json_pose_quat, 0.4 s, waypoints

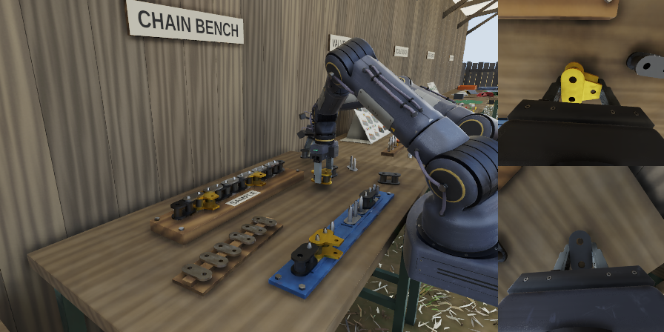R 679 -351 42, 20 30 -93, 83 -56 0, 36. L 482 -92 39, -2 -1 -100, -8 -100 1, 64. Base. Camera 33 902 397, 59 -76 -28, -79 -61 -2
{"right": {"position": [0.679, -0.351, 0.042], "rotation": [0.088, -0.868, -0.462, -0.163], "gripper": 0.036}, "left": {"position": [0.482, -0.092, 0.039], "rotation": [0.003, 0.999, -0.041, -0.009], "gripper": 0.064}, "base": [0.000, 0.000, 0.000]}

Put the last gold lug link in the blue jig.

{"right": {"position": [0.604, -0.294, 0.096], "rotation": [0.107, -0.842, -0.510, -0.137], "gripper": 0.026}, "left": {"position": [0.424, -0.038, 0.095], "rotation": [0.012, 0.955, -0.293, -0.040], "gripper": 0.054}}
